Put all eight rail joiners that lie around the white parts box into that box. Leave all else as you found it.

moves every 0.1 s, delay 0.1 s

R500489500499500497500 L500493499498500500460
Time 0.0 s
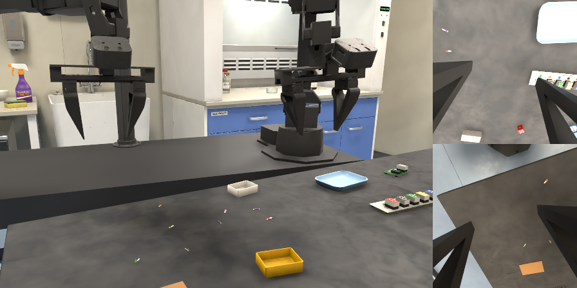C515 R458533389499600500595501532066 L546534401500600501595499531066

R490484500499496496500 L490496494497499501460
R473477499498489494500 L475500485497497501460
R456470499497482492500 L457506476497495501488
R445467498497477491500 L443512471497493501500
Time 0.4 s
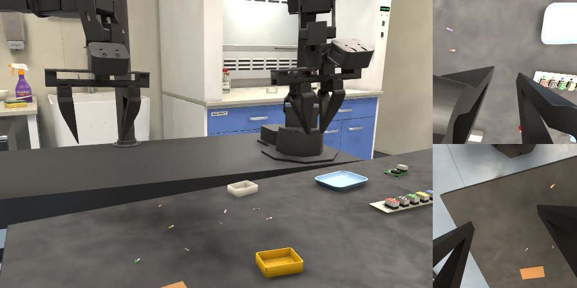C515 R454534389498600501592502538066 L543534399500600500594500534018

R439474498497475492500 L436516470498493501500
R436482498498475494500 L434517470498492501500
R439486499498477495500 L434519470498492501500
R445487500498479495500 L435520470498492501500
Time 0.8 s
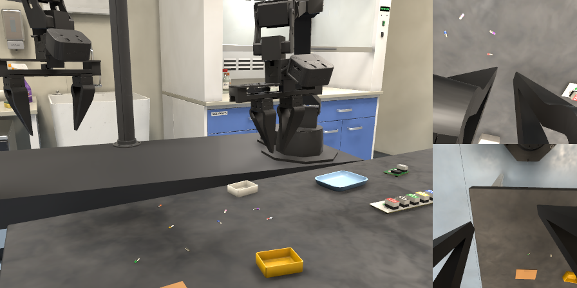C515 R436530389502600500578499563066 L524540390500600499591500542018

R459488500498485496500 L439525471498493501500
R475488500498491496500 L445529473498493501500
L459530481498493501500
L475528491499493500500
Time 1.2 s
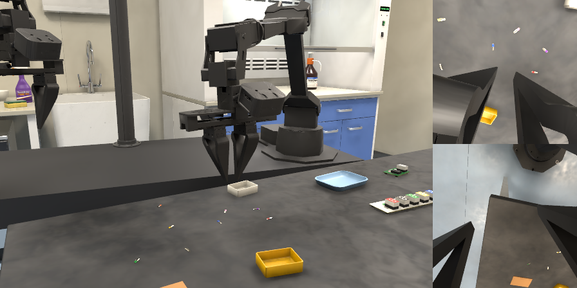C515 R424530389502600500567498574066 L508548383500600499587501549018

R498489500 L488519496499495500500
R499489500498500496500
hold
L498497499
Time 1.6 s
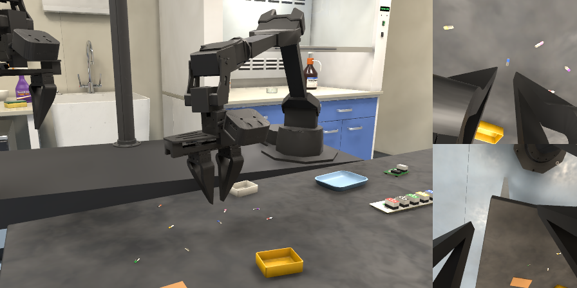C515 R423530389502600500566498575066 L503557381500600500584500555018

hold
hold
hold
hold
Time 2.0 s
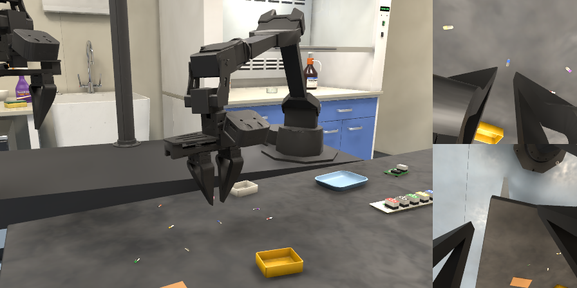C515 R423530389503600500566498575066 L503558381500600500584500555018

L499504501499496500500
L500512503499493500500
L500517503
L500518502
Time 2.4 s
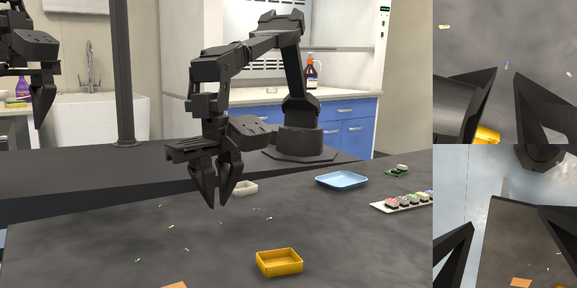C515 R423530389503600500566498575066 L503560381500600500581500559018

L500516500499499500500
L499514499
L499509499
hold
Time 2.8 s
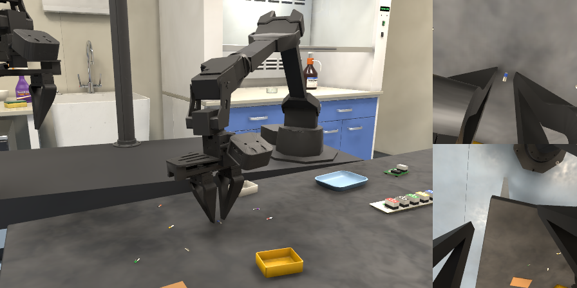C515 R423530389503600500566498575066 L503566382500600500580500560017

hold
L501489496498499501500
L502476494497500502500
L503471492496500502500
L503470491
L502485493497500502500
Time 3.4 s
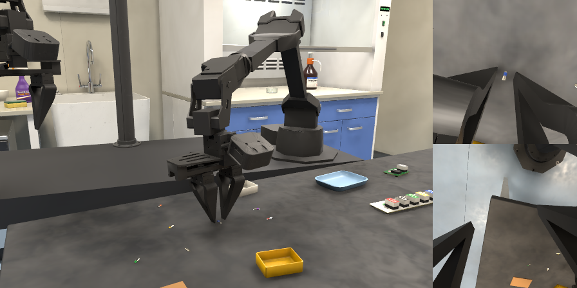C515 R423530389503600500566498575066 L504565382501600500580499560018

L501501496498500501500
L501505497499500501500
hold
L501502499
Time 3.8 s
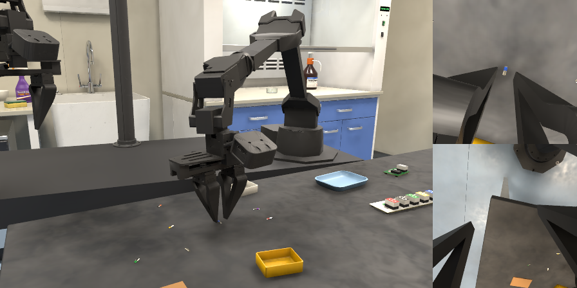C515 R423530389503600500566498575066 L504565381500600500580500560018

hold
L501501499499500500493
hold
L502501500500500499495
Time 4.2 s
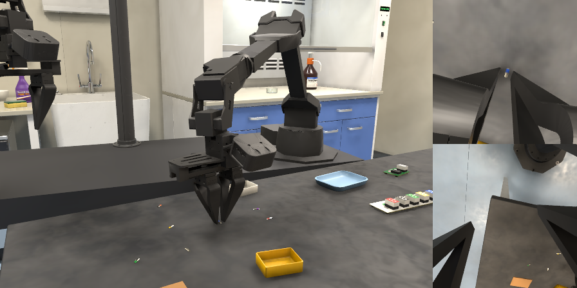C515 R423530389503600500566498575066 L504566380500600499580501560011

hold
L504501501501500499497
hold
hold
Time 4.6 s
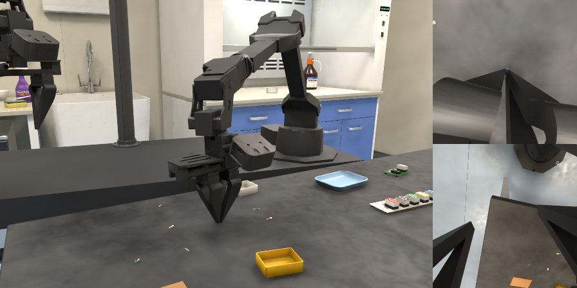C515 R423530389503600500566498575066 L504566380499600499580501560002

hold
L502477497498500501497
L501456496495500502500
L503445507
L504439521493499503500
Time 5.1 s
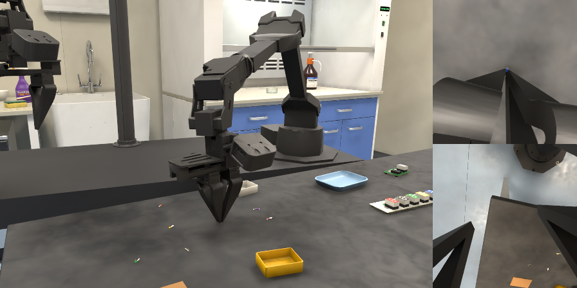C515 R423530389503600500566498575066 L504566381500600500580500560002

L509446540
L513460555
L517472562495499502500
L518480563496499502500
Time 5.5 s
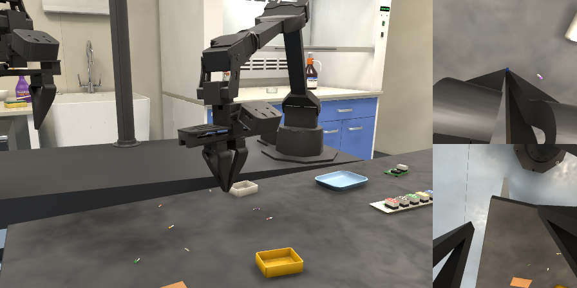C515 R423530389503600500566498575066 L506556389500600499579501561002

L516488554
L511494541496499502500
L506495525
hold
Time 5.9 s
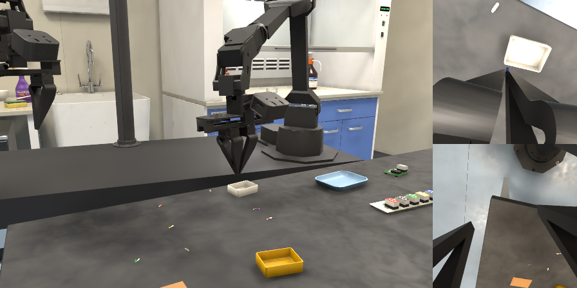C515 R423530389503600500566498575066 L513555409500600499578501562002

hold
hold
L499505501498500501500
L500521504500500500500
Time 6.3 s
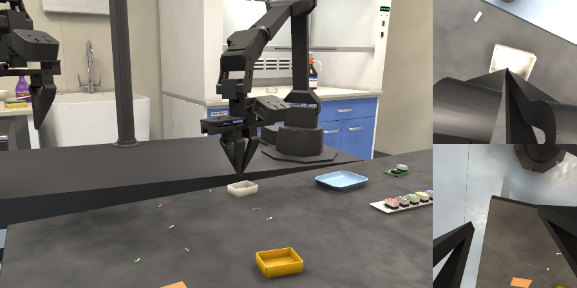C515 R423530389503600500566498575066 L514556413500600498578501562002

L500524504501500499500
L500520503502500499510
L500510501501500500508
L499503500
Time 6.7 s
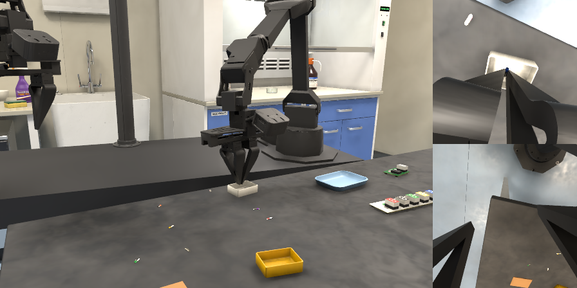C515 R423530389503600500566498575066 L514562414500600500578500562012

hold
hold
hold
L498476497496500502500
L496458493494501502500
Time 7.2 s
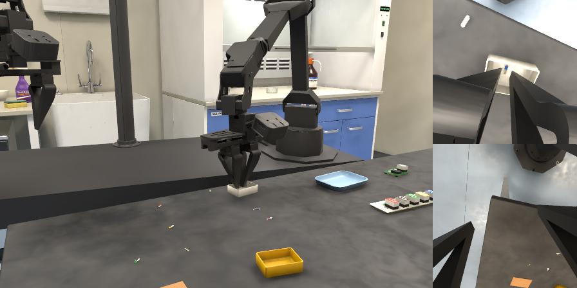C515 R423530389503600500566498575066 L514563414500600500578500563010

L493456482493501500500
L487462467491500497505
L482474454489500495500
L477485446488500493500
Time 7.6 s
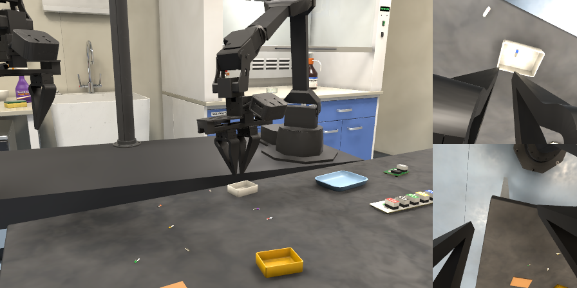C515 R423530389503600500566498575066 L512555409502600495578501562015

L475491441487500493500
L474493439486500493500
L474494437486500492500
L474494435485500492500
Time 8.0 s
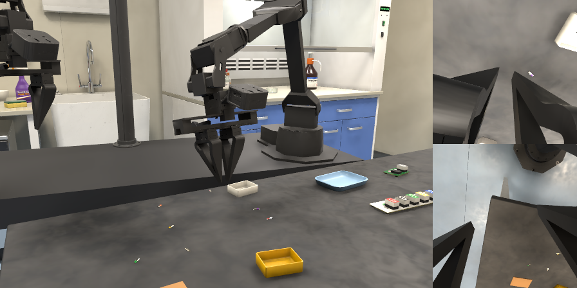C515 R423530389503600500566498575066 L505553391510598483578503563015

L473494435485500492500
L474494435485500493500
L475497439486501493500
L478501446488501493500
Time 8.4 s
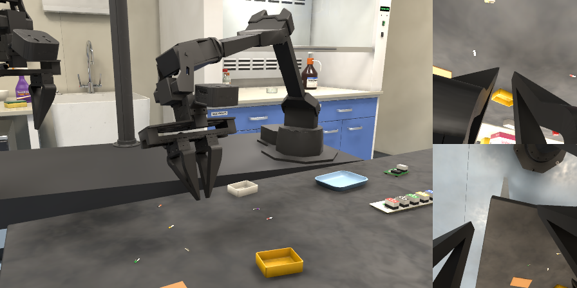C515 R423530389503600500566498575066 L498553371519593469578505562015

L484508463
L491512479495500497500
L496508491
hold
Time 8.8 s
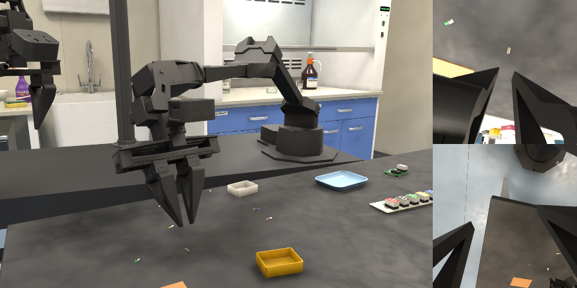C515 R423530389503600500566498575066 L493559360524590463579504561015

hold
hold
L496497498496496499500
L495502499494492498500
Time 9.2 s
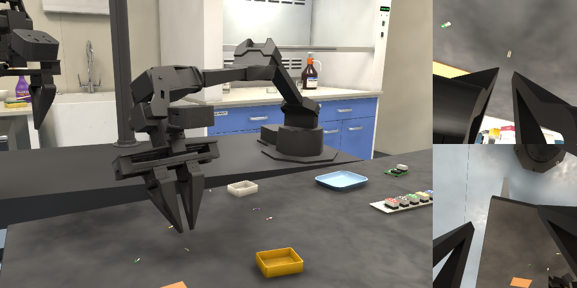C515 R423530389503600500566498575066 L494560360525589462579504562015

L495507499495492497500
L496509499
L498507499
L499504498
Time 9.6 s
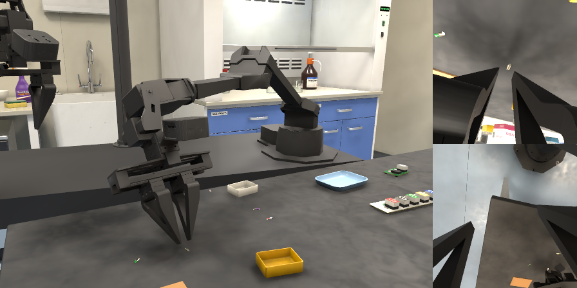C515 R423530389503600500566498575066 L493565360530587462574503567015

hold
hold
hold
L497484497497500502500
L495474495495500503500
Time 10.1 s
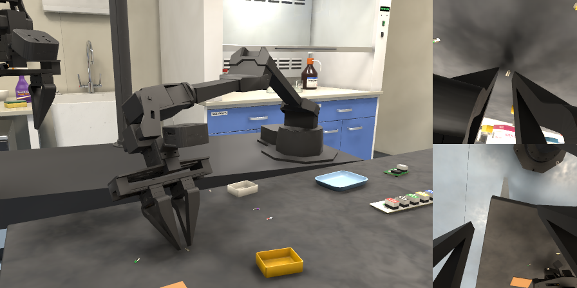C515 R423530389503600500566498575066 L493566360531587462574504567015

L495471495
hold
L496472495495500503500
L496474496
hold
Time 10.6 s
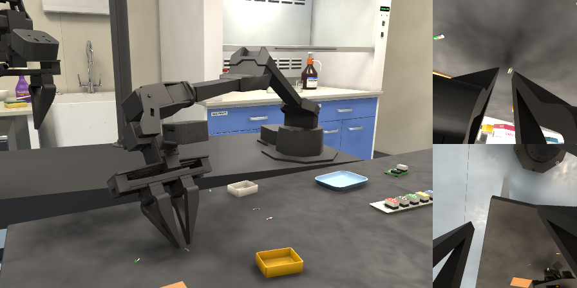C515 R423530389503600500566498575066 L493565360530587461574505567015

L496475496
L496478496
L496480496495500503495
L496481496
L496480496496501503497
L497477496496501502497
hold
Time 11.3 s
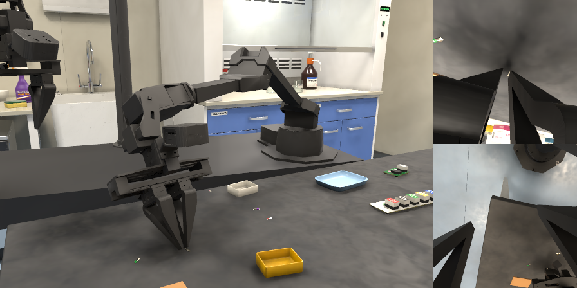C515 R423530389503600500566498575066 L493566359530587461574505568007

L497477496496501503497
hold
hold
L495462495494500503500
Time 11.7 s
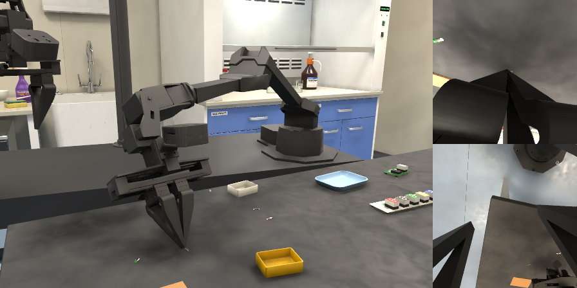C515 R423530389503600500566498575066 L493566359530587460574505567000

L493447495493500504500
L493435495
L494430496493501505515
L497441498
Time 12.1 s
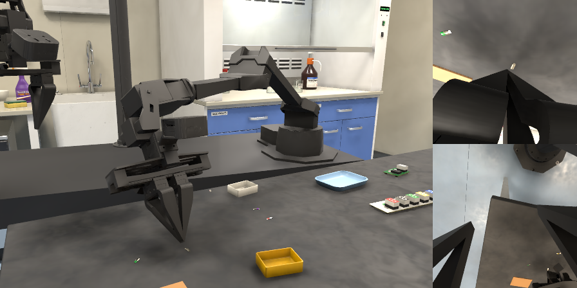C515 R423530389503600500566498575066 L492562359530587460574506567000

L500458500495500504500
L502485502498499502500
L503508502501499500500
L502508501
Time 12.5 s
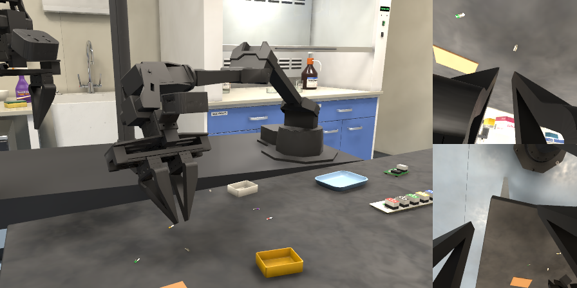C515 R423530389503600500566498575066 L492556360529586459574507567015

L501504499
L501501498499500500500
hold
L501496498
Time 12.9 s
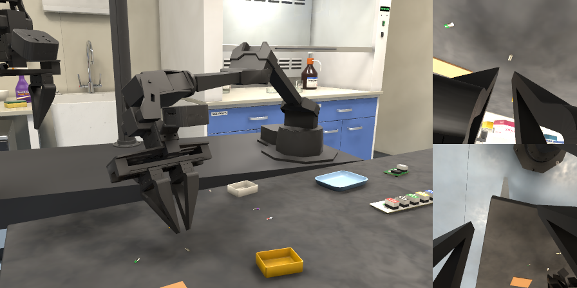C515 R423530389503600500566498575066 L492560360530587461574505567015

L504500496
L506506495499500500500
L507509495
L506511495499500500500
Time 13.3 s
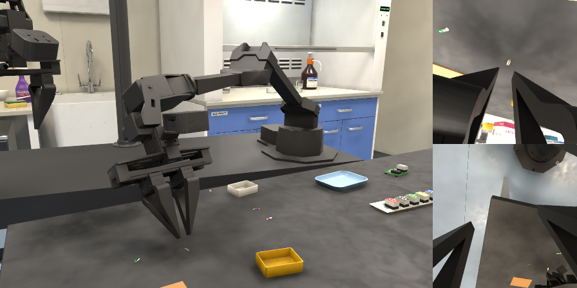C515 R423530389503600500566498575066 L493563360530587461574505567015

L504510496
L502507496499500500500
L502504497
hold
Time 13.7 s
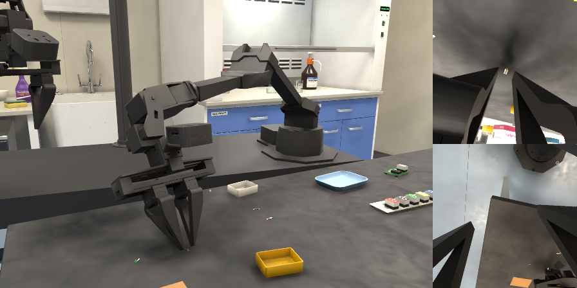C515 R423530389503600500566498575066 L494566360530587461574504567016

hold
L501489495498500501500
L500476493497500501500
L498467493495500502500
L498466493494500502500
L499484496496500501500
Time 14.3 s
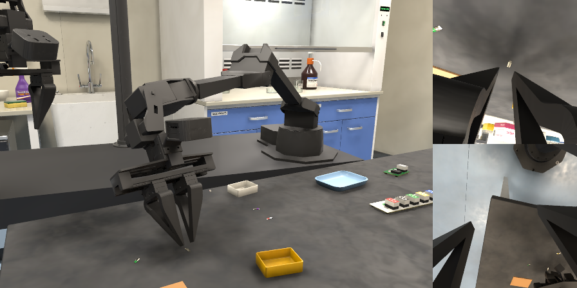C515 R423530389503600500566498575066 L494564359530587460574505567015

L499499497498500500500
L500506498499500499500
L500510498
hold
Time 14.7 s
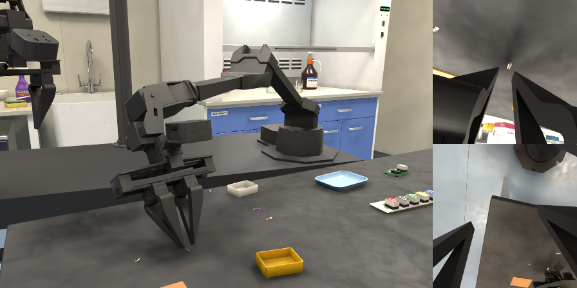C515 R423530389503600500566498575066 L494566359531586460574504567015

L499502498
hold
hold
L500502498499500501495
hold
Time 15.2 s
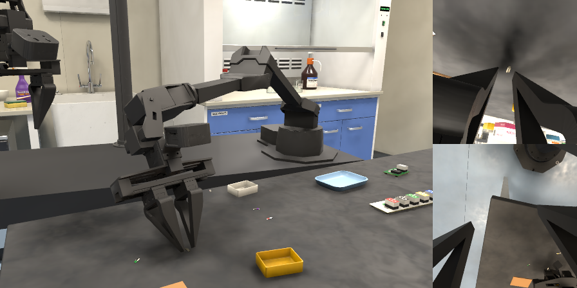C515 R423530389503600500566498575066 L494566359532586460574504567016

L499501499500500501496
L499501498500500501496
hold
L499501498499499502497
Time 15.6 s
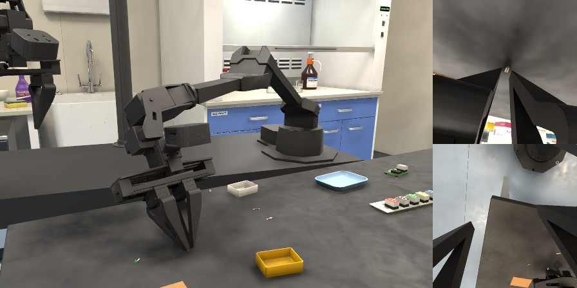C515 R423530389503600500566498575066 L494566359532586460575503567009

L499501498
L499501498499499502497
hold
L499502499500500501500
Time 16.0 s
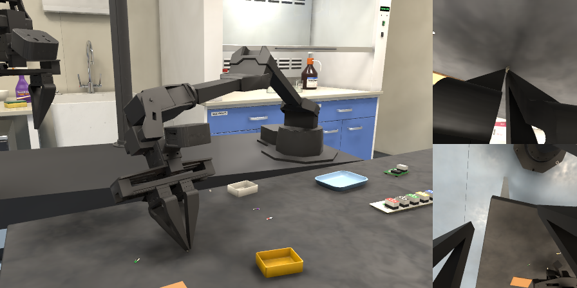C515 R423530389503600500566498575066 L494566359532586460574504567002

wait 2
L498478496497500503505
L498457496495501504500
L504440507497504506500
L512428522501507507500
L520429540505511508500
L526444555509513509500
